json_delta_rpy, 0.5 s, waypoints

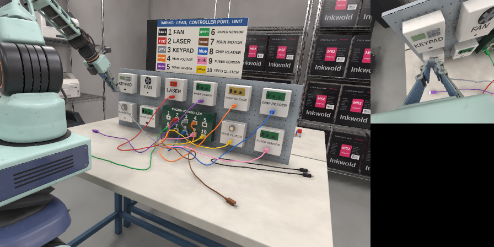R 614 348 231, 69 -1 -73, 0 -100 1, 15. Base. Camera -257 -544 369, 85 46 -24, 49 -87 7

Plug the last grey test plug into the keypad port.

{"arm": {"position": {"x": 12.4, "y": -0.3, "z": -1.7}, "rotation": {"roll": 0.2, "pitch": -0.4, "yaw": 0.3}, "grip": 0.00}, "base": {"forward": 0.0, "left": 0.3, "turn_left": 0.0}}
